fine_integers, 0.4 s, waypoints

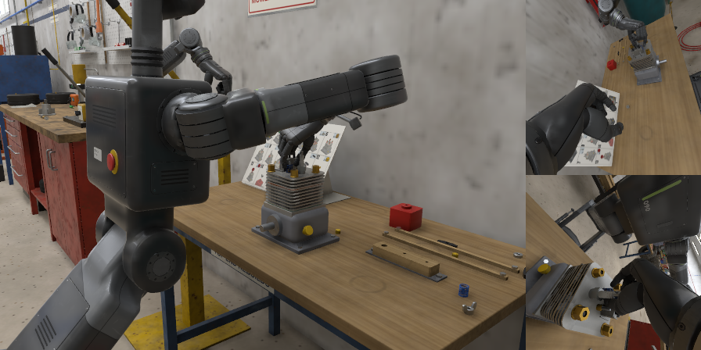R 401 -12 975, 5 43 -90, -100 9 -1, 12, tips 15 28 125, 15 66 126, 7 44 71, -10 40 64, -21 39 58. L 410 364 1113, -1 0 -100, -50 87 0, 15, tips 15 -26 124, 15 -68 125, 7 -43 74, -10 -40 66, -22 -39 60. Base. Camera -352 -892 1233, 58 78 -24, 80 -60 -1
40142,-1173,97532,-18688,20505,4225,1218,1461,2775,12494,1478,6582,12582,674,4405,7082,-956,4013,6376,-2109,3861,5800,40981,36438,111313,8074,-30284,48,1456,1533,-2603,12403,1535,-6775,12522,652,-4344,7402,-976,-4034,6599,-2166,-3892,5995,0,0,0

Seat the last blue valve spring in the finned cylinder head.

40148,-1239,100586,-18689,20504,4223,1163,1465,2780,12394,1446,6594,12576,606,4391,7415,-955,4005,6555,-2098,3872,5866,40965,36442,111316,8075,-30289,43,1443,1562,-2621,12405,1527,-6758,12514,648,-4354,7423,-980,-4030,6551,-2147,-3895,6004,-6,-10,-3
